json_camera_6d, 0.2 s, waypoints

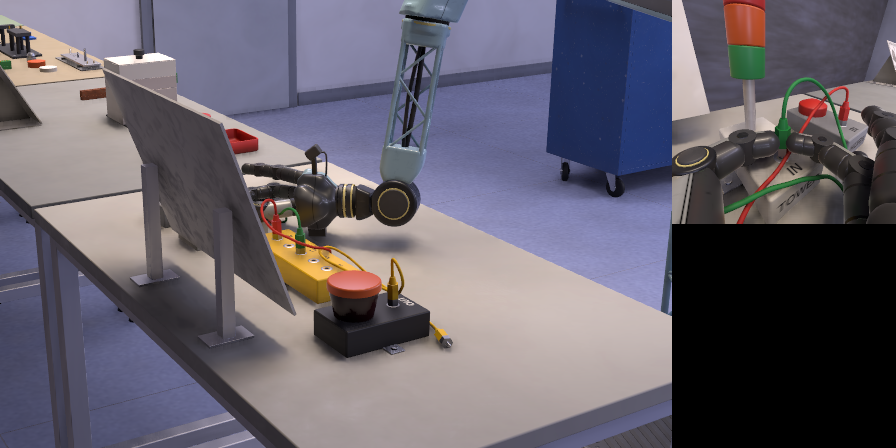R -169 -42 1914, -99 -1 16, 15 -33 93, 6, tips 0 -17 158, 30 95 176, 0 12 161, -30 95 176. Camera 647, 0 -95 -33
{"arm": {"position": [-0.169, -0.042, 1.914], "rotation": [-0.043, -0.945, -0.324, 0.152, -0.327, 0.933], "gripper": 0.006, "thumb": [0.000, -0.017, 0.158], "index": [0.030, 0.095, 0.176], "middle": [0.000, 0.012, 0.161], "ring": [-0.030, 0.095, 0.176]}}

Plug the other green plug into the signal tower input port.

{"arm": {"position": [-0.169, -0.034, 1.916], "rotation": [-0.045, -0.945, -0.324, 0.151, -0.327, 0.933], "gripper": 0.000, "thumb": [0.000, 0.000, 0.147], "index": [0.030, 0.096, 0.175], "middle": [0.000, -0.017, 0.140], "ring": [-0.030, 0.096, 0.176]}}
